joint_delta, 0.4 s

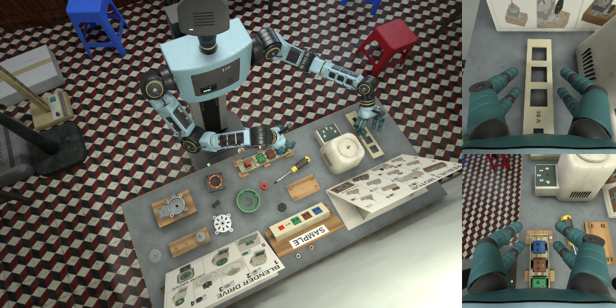R joints 37 -10 -45 94 45 -88 63, 400 195 946, 0 67 -75, 100 0 0, 49, tips 19 -33 131, 19 32 131, -19 32 131, -19 -32 131. L joints -2 45 31 83 -120 66 -119, 495 594 862, 67 0 -74, 0 -100 0, 63, tips 19 40 131, 19 -40 131, -19 -40 131, -19 40 131. Torso joints 672. Base. Camera 736 -203 2043, -32 13 -94, 41 91 -1

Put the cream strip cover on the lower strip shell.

R500500500500500500500501t500500500i500500500m500500500r500500500 L497484484471503465470501t500500500i500500500m500500500r500500500 B500500500
